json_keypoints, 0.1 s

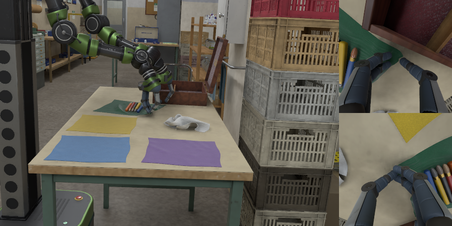R 568 -164 883, -2 1 -100, -86 52 2, 0, tips 0 -5 145, 12 3 147, -12 2 147. L 618 65 883, 0 -1 -100, 95 30 0, 17, tips 0 18 145, 12 -16 147, -12 -17 146. Base. Camera 666 -1804 1286, -1 97 -25, 100 2 5
{"right": {"points": [569.6, -165.8, 1003.4, 576.4, -169.5, 883.3, 559.2, -159.1, 883.6], "thumb": [0.0, -4.9, 145.5], "index": [11.5, 3.3, 147.1], "middle": [-11.5, 1.8, 146.9]}, "left": {"points": [617.7, 66.0, 1003.4, 635.6, 71.0, 883.4, 600.0, 59.7, 883.4], "thumb": [0.0, 17.9, 145.4], "index": [11.5, -16.4, 146.7], "middle": [-11.5, -16.8, 146.4]}, "base": [0.0, 0.0, 0.000]}

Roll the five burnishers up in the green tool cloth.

{"right": {"thumb": [0.0, 8.7, 138.7], "index": [11.5, -8.1, 141.9], "middle": [-11.5, -9.3, 141.7]}, "left": {"points": [617.7, 65.0, 1002.4, 640.1, 73.7, 882.5, 595.8, 57.1, 882.4], "thumb": [0.0, 23.9, 145.4], "index": [11.5, -23.4, 146.7], "middle": [-11.5, -22.8, 146.4]}, "base": [0.1, 0.1, 0.000]}
